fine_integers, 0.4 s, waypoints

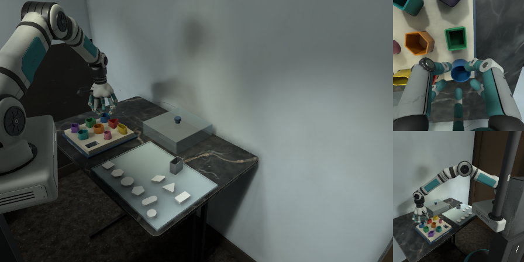R 353 599 835, 0 1 -100, 63 78 0, 53, tips 0 -34 146, 32 -11 146, 20 27 146, -20 28 146, -33 -10 146. Base. Camera 255 -662 1455, 37 77 -51, 91 -41 4
35302,59905,83549,-10459,-29586,-71,5251,0,-3449,14604,3238,-1125,14629,2019,2734,14640,-2036,2758,14627,-3302,-1049,14617,0,0,0

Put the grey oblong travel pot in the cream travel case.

41047,46553,85661,-10469,-29576,-45,6160,0,-3940,14607,3633,-1224,14629,2315,3129,14639,-2233,3106,14627,-3649,-1198,14617,-4,21,-5
